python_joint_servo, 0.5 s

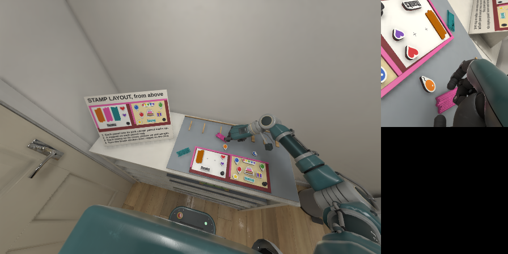R joints 43 41 -55 80 93 -69 -88, 532 -133 63, 18 5 -98, -26 96 0, 26, tips 16 18 107, 16 75 107, 6 43 74, -10 41 66, -21 39 59. Torso joints 835. Base. Head 14 54. Camera 125 13 696, 57 15 -81, 24 -97 0
arm.servo_j([0.757, 0.723, -0.958, 1.396, 1.629, -1.198, -1.538])
arm.gripper.move(0.026)
arm.move_thumb(0.016, 0.018, 0.107)
arm.move_index(0.016, 0.075, 0.107)
arm.move_middle(0.006, 0.043, 0.074)
arm.move_ring(-0.010, 0.041, 0.066)
arm.move_little(-0.021, 0.039, 0.059)
torso.move(0.835)
base.move(0.000, 0.000, 0.000)
head.move(0.245, 0.942)

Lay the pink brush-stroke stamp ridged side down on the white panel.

arm.servo_j([0.956, 0.397, -1.047, 0.904, 1.655, -1.572, -2.276])
arm.gripper.move(0.028)
arm.move_thumb(0.016, 0.017, 0.106)
arm.move_index(0.016, 0.077, 0.107)
arm.move_ring(-0.010, 0.040, 0.067)
arm.move_little(-0.021, 0.039, 0.060)
